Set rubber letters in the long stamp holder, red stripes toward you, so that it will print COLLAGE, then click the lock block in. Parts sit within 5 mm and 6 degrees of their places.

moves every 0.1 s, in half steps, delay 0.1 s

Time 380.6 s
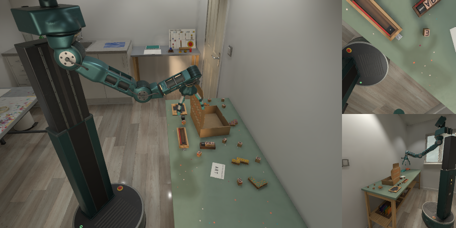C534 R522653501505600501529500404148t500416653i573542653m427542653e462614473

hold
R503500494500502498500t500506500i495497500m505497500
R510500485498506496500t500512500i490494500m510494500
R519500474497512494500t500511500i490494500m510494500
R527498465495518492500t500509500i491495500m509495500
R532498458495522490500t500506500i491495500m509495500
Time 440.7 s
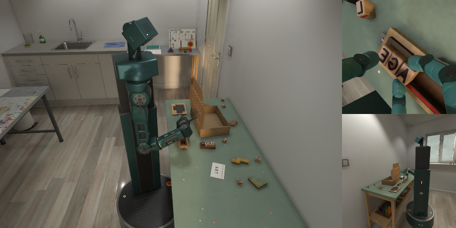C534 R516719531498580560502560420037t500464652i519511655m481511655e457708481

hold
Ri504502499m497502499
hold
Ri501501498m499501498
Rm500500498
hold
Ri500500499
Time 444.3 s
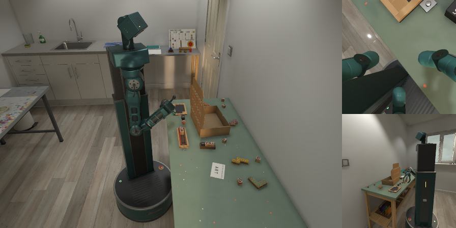C534 R490712577508585551536546419056t500463652i531518653m468518653e437708526

B436499518
B443499515
B450499515
R502500496500500500500 B459499513
B469499508
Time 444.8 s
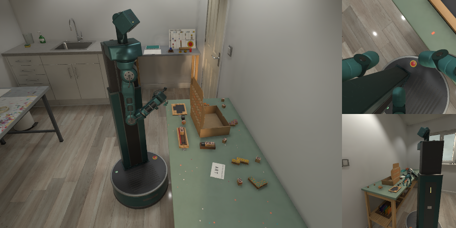C534 R474712609504586552541546421056t500463652i531518653m468518653e425708555

B480500505
B490500501
B496500498
B495500493
B490500487
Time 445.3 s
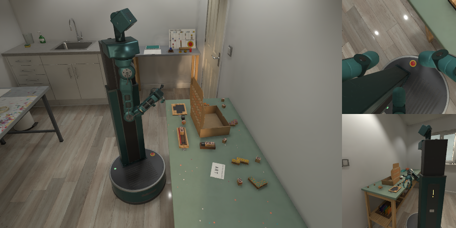C534 R469713618504586551542545422056t500463652i531518653m468518653e421708564

B484500479
B479500473
B474501467
B469501461
B465501456
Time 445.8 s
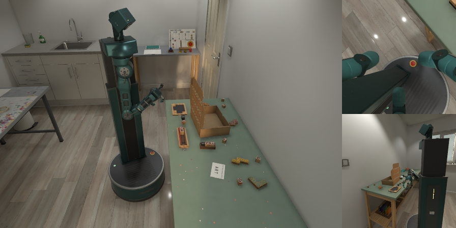C534 R468712622507586551536546419056t500463652i531518653m468518653e416708571

B461501451
B457502445
B453503439
B450503436
B446503432
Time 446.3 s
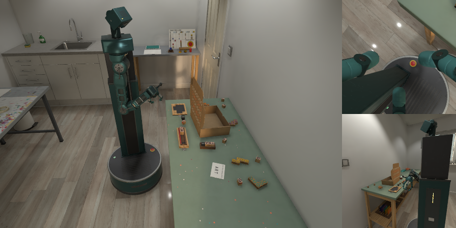C534 R466712631516586549521546414056t500463652i531518653m468518653e406708591

B443504429
B440504424
B437505422
R502500500 B435505419
B433506415
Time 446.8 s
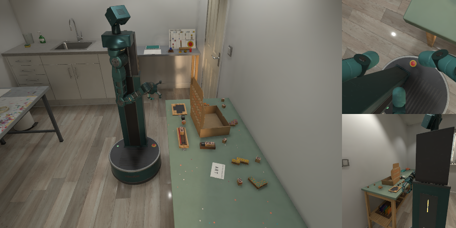C534 R467712644529585543498546411056t500463652i531518653m468518653e398708621

B432506415
R500500500500502500500 B430506413
B428506413
B428506411
B428506411
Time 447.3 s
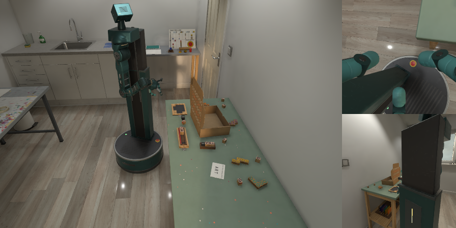C534 R471712659541585532470546416056t500463652i531518653m468518653e399707659

B428507410
B428507411
B428507412
B430506416
B431506416
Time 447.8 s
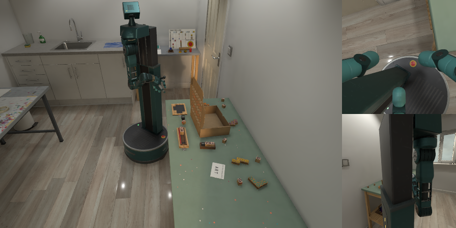C534 R481712673549585517445546430056t500463652i531518653m468518653e412707696

B433506418
B435506419
B437506423
B439505426
B442505431
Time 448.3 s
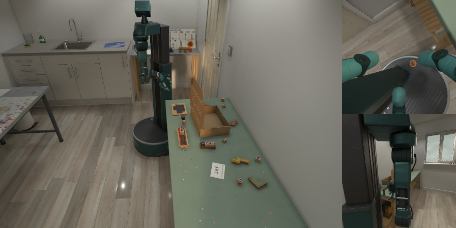C534 R494712683552585502427546450056t500463652i531518653m468518653e435707725

B446504435
B449504439
B453503445
R500500498 B456503449
B461503455
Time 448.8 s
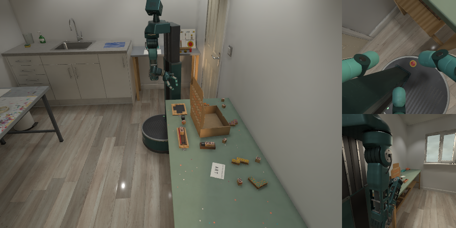C534 R506712687551585489417546469056t500463652i531518653m468518653e459707743

B465502461
B470502468
B474501474
R498500500500498500500 B479501479
R500500500 B483501485
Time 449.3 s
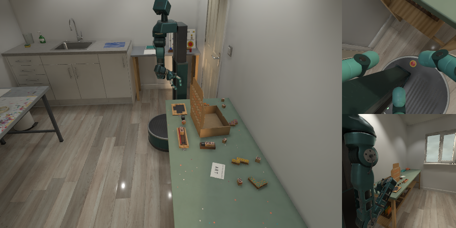C534 R514712688548586481413546483056t500463652i531518653m468518653e476707750

B488501489
B493501494
hold
B500501503
B501501511
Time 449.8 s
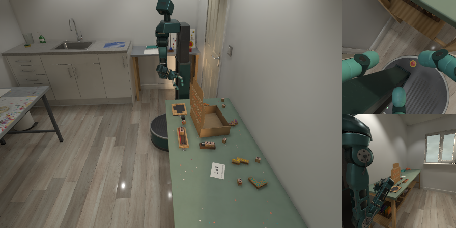C534 R518712688548586480412545485056t500463652i531518653m468518653e482708752

B500501520
B500501529
B500501538
B500501547
R500500500 B500501553
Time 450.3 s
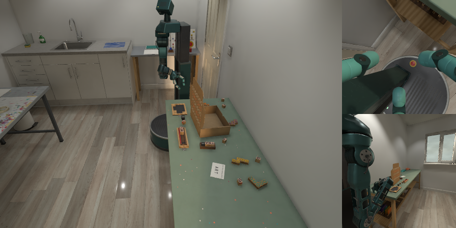C534 R523712690549586484414545478056t500463652i531518653m468518653e481708750

B500501560
B500501567
B499501572
B499501577
B499501581
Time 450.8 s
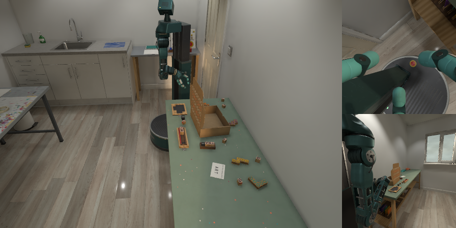C534 R535712696552586495421546459056t500463652i531518653m468518653e481708746

B499501584
B499501586
B499501587
B499501588
B499501588
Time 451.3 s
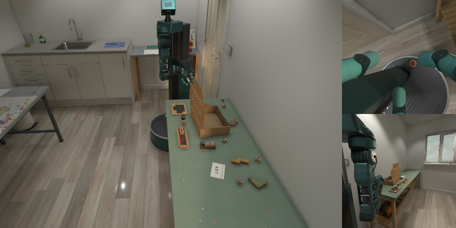C534 R549712709551586511436545438056t500463652i531518653m468518653e483708740

R500500502 B499501587
B499501584
R500500500 B499501580
B499501576
B498501571
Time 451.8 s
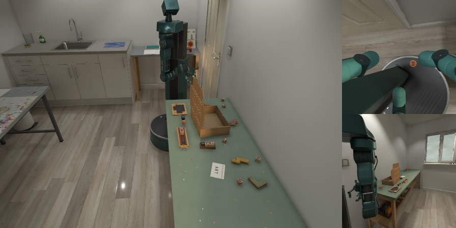C534 R559712725545586525458545421056t500463652i531518653m468518653e486707736

B498502567
B499502561
B499502554
B499502545
B498502538
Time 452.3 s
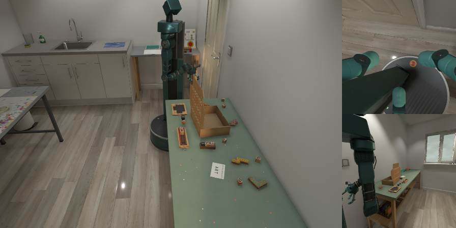C534 R562713739538586535477545414056t500463652i531518653m468518653e490707732

B498502530
R500500500 B498502522
B499502514
R500500498
hold
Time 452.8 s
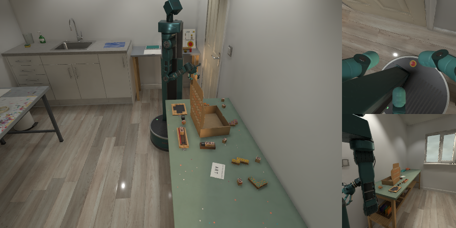C534 R563713746534586539486545412056t500463652i531518653m468518653e491707732

hold
hold
R505502493496500496500 B500500500
R510502483491500493500
R517504474485500488500
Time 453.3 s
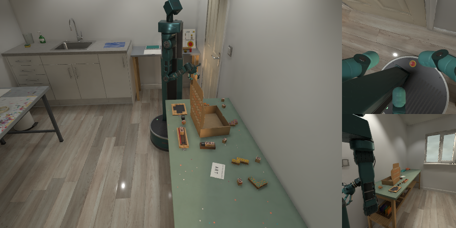C534 R563713745535586538486545412056t500463652i531518653m468518653e491708732

R521506468480500482500
R524506461476498478500
R524506457471498477500
R525504455467496477500
R524504457467496477500
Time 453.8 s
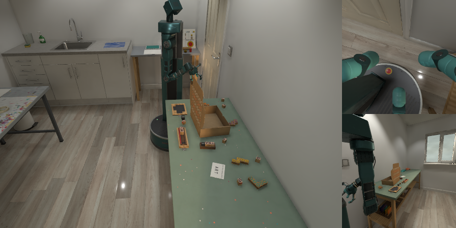C534 R569714736548585523493529405056t500463652i531518653m468518653e492708731

R524502459467494477500
R522502460468494479500
R520500460466492481500
R520500460466492481500
R520500462466490483500
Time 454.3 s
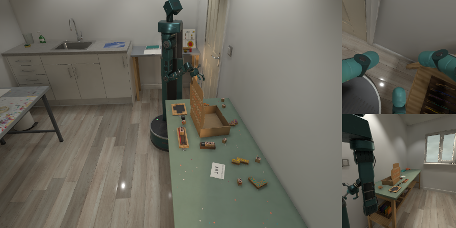C534 R575714724563578502502501400056t500463652i531518653m468518653e492708732

R520500464464490486500
R520496464464488486500
R518496464465486488500
R518496464467486489500
R519496466467486489500
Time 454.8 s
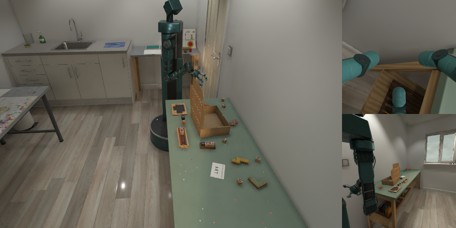C534 R581714714573567487510470405056t500463652i531518653m468518653e493708731

R519496468465486490500
R519496468465484492500
R519496468465482494500
R517496468465482496500
R517496470465482496500
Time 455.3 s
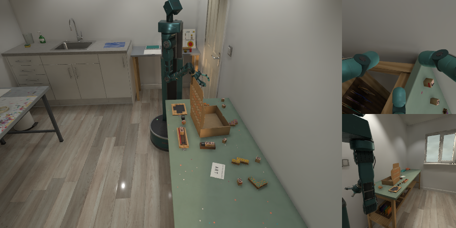C534 R586712705581555479519442421056t500463652i531518653m468518653e495708730

R517494472466482498500
R517494472466480500500
R517496472466480502500
R517498472468480501500
R517498474468480501500
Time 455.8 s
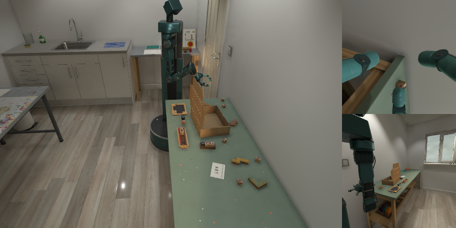C534 R590711698585547478530421447056t500463652i531518653m468518653e499708728

R517498474468478503500
R517496474468478505500
R515498474469478507500
R515498474469478509500
R515498474469478509500
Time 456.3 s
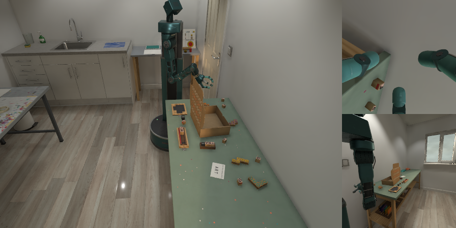C534 R595710691588544482540411478056t500463652i531518653m468518653e505707724

R515498474469478509500
R516500476471478511500
R516500476471476513500
R516500476471476515500
R513500474471478515500
